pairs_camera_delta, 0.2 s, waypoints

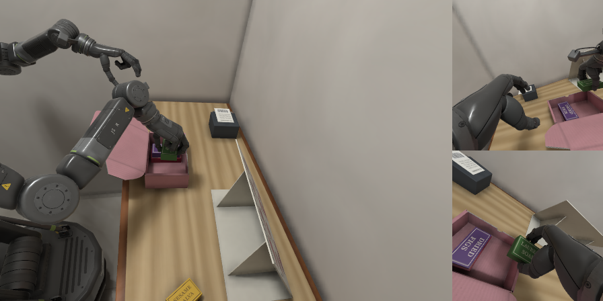R -185 -4 797, -19 74 65, 98 7 20, 45, tips 16 18 124, 24 78 125, 7 78 125, -10 43 56, -22 42 51. L -351 -256 861, 38 82 43, -90 43 -2, 67, tips 15 -6 124, 24 -87 125, 6 -88 126, -10 -40 66, -22 -39 59. Base. Camera 716, 19 -74 -65

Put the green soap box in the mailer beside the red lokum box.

R: position x=+0 y=-1 z=+0 rotation rx=+0.0 ry=-0.3 rz=+0.0 grip=-15 thumb thumb_x=+1 thumb_y=+22 thumb_z=-5 index index_x=-1 index_y=-12 index_z=-2 middle middle_x=+0 middle_y=-10 middle_z=-2 ring ring_x=+0 ring_y=-1 ring_z=+0 little little_x=+0 little_y=+0 little_z=+0 | L: position x=+0 y=+0 z=+1 rotation rx=+0.0 ry=+0.0 rz=+0.0 grip=+1 thumb thumb_x=+0 thumb_y=+0 thumb_z=+0 index index_x=+0 index_y=+0 index_z=+0 middle middle_x=+0 middle_y=+0 middle_z=+0 ring ring_x=+0 ring_y=+0 ring_z=+0 little little_x=+0 little_y=+0 little_z=-1 | base forward=-2 left=-2 turn_left=+2.7
